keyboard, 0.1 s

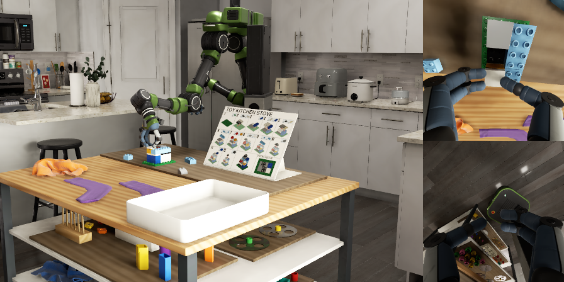R -111 415 3288, 0 100 0, 94 0 35, 21, tips 0 -19 129, 12 18 131, -12 18 131. L -283 451 2354, 0 100 0, 72 0 -69, 21, tips 0 19 128, 12 -19 130, -12 -19 130. Base. Camera 1410, 0 18 98, 100 0 0

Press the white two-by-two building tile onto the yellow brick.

R> x1 L> f4 x15
